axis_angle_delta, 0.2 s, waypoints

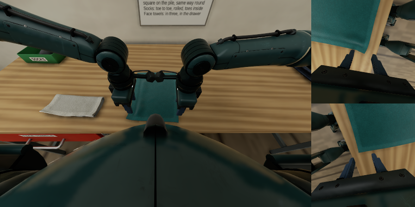R 326 -92 933, 6 0 -100, 100 -6 6, 51. L 337 97 932, 5 0 -100, -100 7 -5, 51. Base. Head 0 55. Camera 102 0 1271, 57 0 -82, 0 -100 0

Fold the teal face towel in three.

right position: -0.1 0.6 -2.7
left position: -0.2 0.2 -2.7
base: 0.0 -0.1 0.0
head: 0.7 -0.2
